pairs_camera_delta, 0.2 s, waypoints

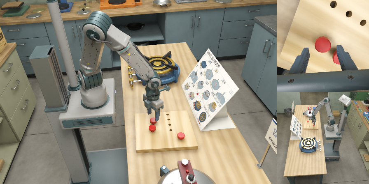R 79 123 1218, 5 80 60, 58 47 -67, 54. Base. Camera 922, -5 -80 -60

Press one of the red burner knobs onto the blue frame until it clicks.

position x=+2 y=+14 z=+11 rotation rx=+0.0 ry=-0.1 rz=+0.0 | base forward=+0 left=+0 turn_left=+0.0
